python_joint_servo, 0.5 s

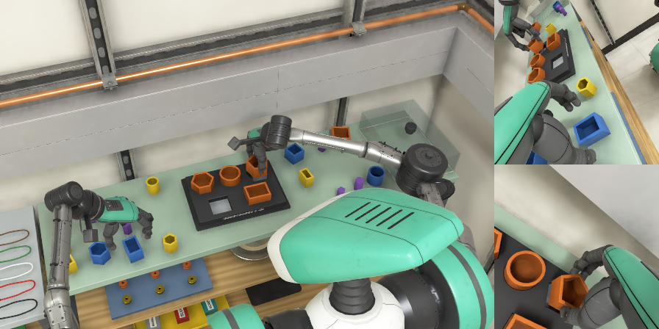R joints 107 26 -83 86 -123 81 -115, 657 -49 887, -1 0 -100, 100 -7 -1, 44, tips 15 16 124, 25 75 125, 6 76 125, -10 43 56, -22 42 51. L joints 87 69 -59 86 116 -88 -64, 533 324 883, 0 0 -100, -13 99 0, 67, tips 15 -6 124, 24 -88 125, 6 -88 125, -10 -40 66, -21 -39 59. Torso joints 132. Base. Camera -303 346 1975, 64 -24 -73, -36 -93 0
right.servo_j([1.866, 0.459, -1.450, 1.505, -2.142, 1.410, -2.013])
right.gripper.move(0.044)
right.move_thumb(0.015, 0.016, 0.124)
right.move_index(0.025, 0.075, 0.125)
right.move_middle(0.006, 0.076, 0.125)
right.move_ring(-0.010, 0.043, 0.056)
right.move_little(-0.022, 0.042, 0.051)
left.servo_j([1.527, 1.198, -1.024, 1.506, 2.030, -1.533, -1.122])
left.gripper.move(0.067)
left.move_thumb(0.015, -0.006, 0.124)
left.move_index(0.024, -0.088, 0.125)
left.move_middle(0.006, -0.088, 0.125)
left.move_ring(-0.010, -0.040, 0.066)
left.move_little(-0.021, -0.039, 0.059)
torso.move(0.132)
base.move(0.000, 0.000, 0.000)

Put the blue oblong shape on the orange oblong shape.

right.servo_j([1.842, 0.465, -1.466, 1.514, -2.164, 1.386, -1.997])
right.gripper.move(0.030)
right.move_thumb(0.018, 0.049, 0.115)
right.move_index(0.022, 0.058, 0.121)
right.move_middle(0.006, 0.059, 0.120)
right.move_little(-0.021, 0.041, 0.052)
left.servo_j([1.506, 1.199, -1.027, 1.510, 2.027, -1.513, -1.134])
left.gripper.move(0.050)
left.move_thumb(0.015, -0.014, 0.124)
left.move_index(0.024, -0.078, 0.125)
left.move_middle(0.006, -0.078, 0.125)
